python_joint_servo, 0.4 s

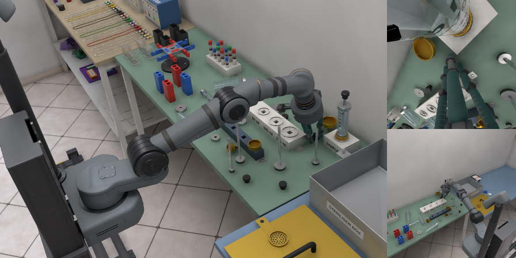R joints 16 -8 66 33 -10 75 -25, 812 -69 24, 31 13 -94, -10 -98 -17, 30. Torso joints 645. Base. Camera -36 -1043 1069, 30 74 -60, 88 -46 -13
arm.servo_j([0.277, -0.148, 1.156, 0.581, -0.172, 1.309, -0.431])
arm.gripper.move(0.030)
torso.move(0.645)
base.move(0.000, 0.000, 0.000)

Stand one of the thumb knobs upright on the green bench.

arm.servo_j([0.279, -0.150, 1.152, 0.586, -0.170, 1.304, -0.429])
